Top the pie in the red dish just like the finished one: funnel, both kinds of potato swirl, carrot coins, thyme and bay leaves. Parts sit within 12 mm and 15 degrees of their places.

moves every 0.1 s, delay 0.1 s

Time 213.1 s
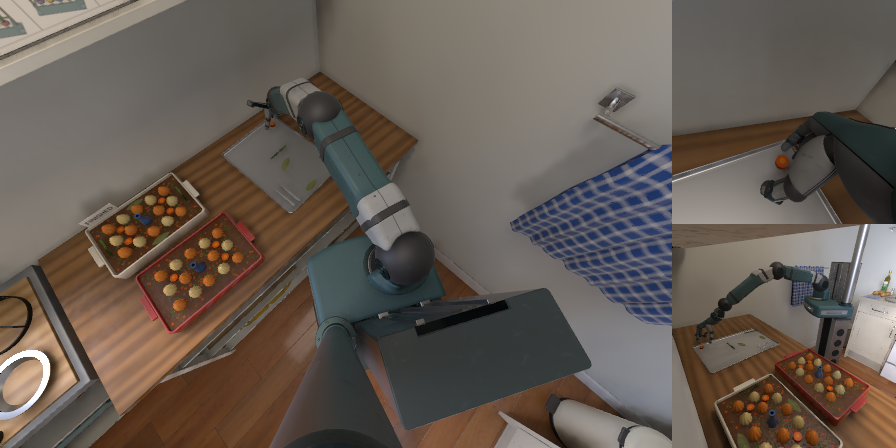C569 R427683438460592494497505600032t515514624i515578626m506543575e492593346

R499496502506486490500t500502500i500496500
R499497502507486491500t500502500i500498500
R498498501507486491500t500499500i500497500
R498498502507486490500t501505499i501493499m500500498
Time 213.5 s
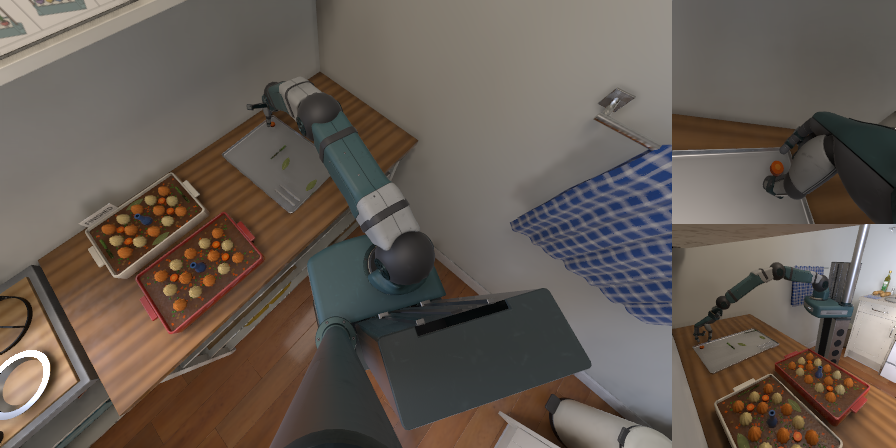C569 R427682439475597497477497597024t515519624i515573626m506543574e492593346

R499498502506486490500t500502500i500498500m500500499
R499498502506487491500i500501500m500500501
R499498501507487491500m500500501
R499500501507486490500
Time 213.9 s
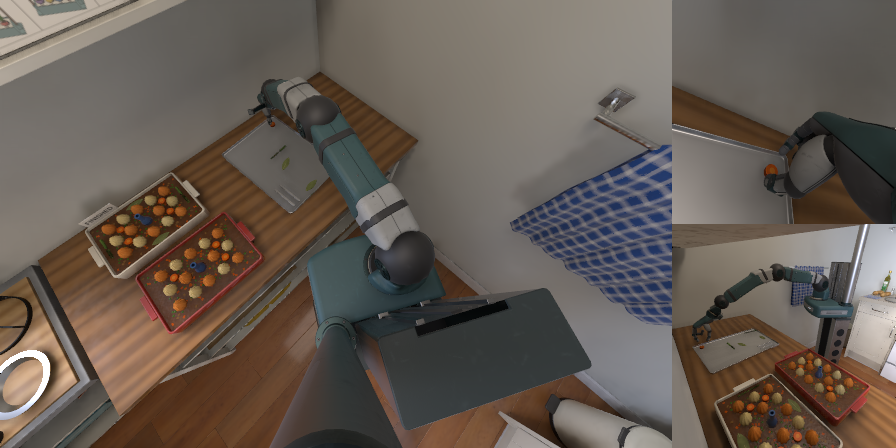C569 R427681440489599503457493590021t515521624i515571625m506543574e491595346

R499500501507486490500
R499500501507486490500
R499500501507486491500
R499500501507487491500
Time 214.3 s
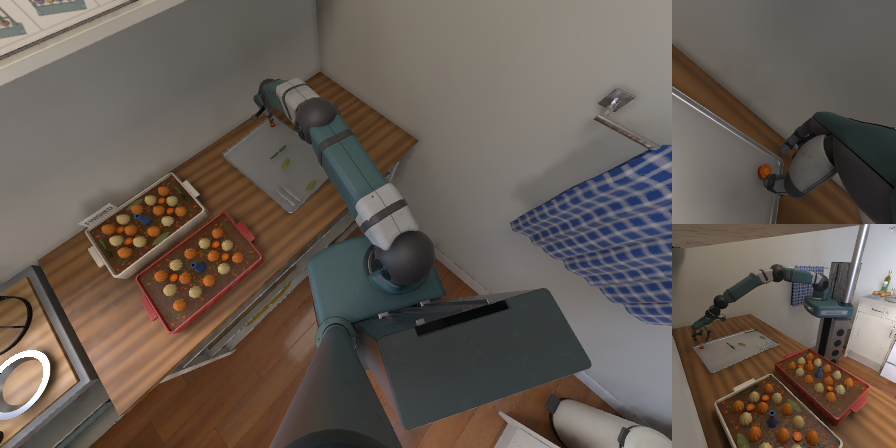C569 R427681441502599513437491578022t515521624i515572625m506543574e491596346

R499500501507487490500
R499500501507486490500
R499500501507487490500
R499500501507487491500
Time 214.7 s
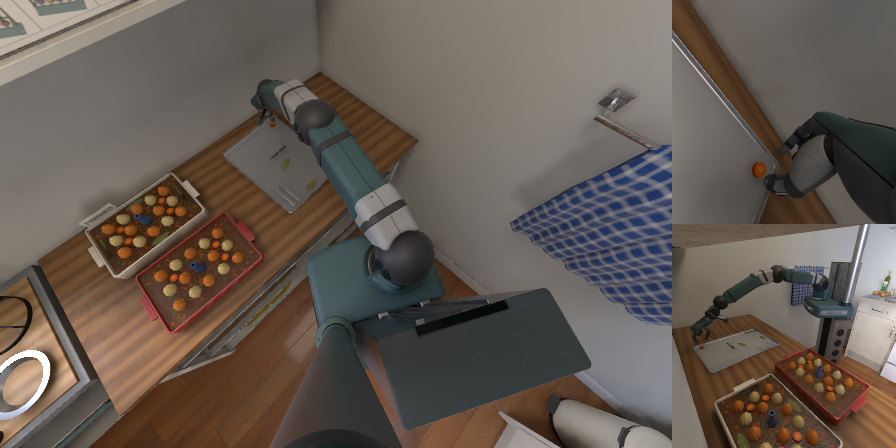C569 R427681442513596525422494562022t515521624i515572625m506543574e490597345

R499500501506489492500
R499501500505491493500
R500501500503493495500
R500500500502495496500
